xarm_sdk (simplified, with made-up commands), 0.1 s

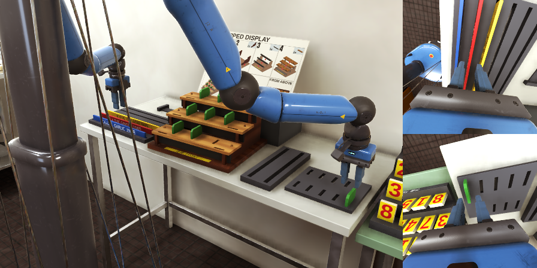R 383 -622 84, 17 -2 -99, 17 99 1, 28. L 542 351 102, 0 0 -100, 98 -18 0, 27. Base. Camera -677 -716 636, 81 44 -39, 48 -88 0
right.set_servo_cartesian([382.6, -621.6, 84.5, 179.7, 9.8, 170.2])
right.set_gripper_position(251)
left.set_servo_cartesian([542.2, 350.6, 102.5, 179.7, -0.1, 79.7])
left.set_gripper_position(240)
base.move(0.0, 0.0, 0.0)

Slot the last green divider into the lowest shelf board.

right.set_servo_cartesian([382.3, -626.0, 75.1, 179.9, 9.7, 170.2])
left.set_servo_cartesian([542.5, 351.1, 102.1, 179.7, -0.1, 79.7])
